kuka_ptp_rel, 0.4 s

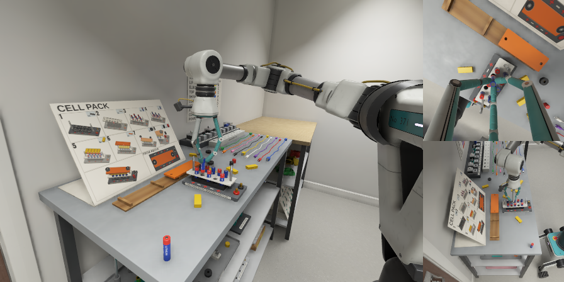R joints 115 45 -99 102 -78 92 -28, 512 -146 98, 0 -1 -100, -11 -99 1, 9, tips 0 -11 198, 9 5 199, -9 6 199. Torso joints 256. Base. Camera 278 393 325, 35 -90 -27, -93 -37 5

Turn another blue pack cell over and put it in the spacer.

PTP_REL {A1 -0.57, A2 -0.53, A3 -0.35, A4 -0.69, A5 -0.14, A6 0.17, A7 -0.09}
GRIP(0.0)
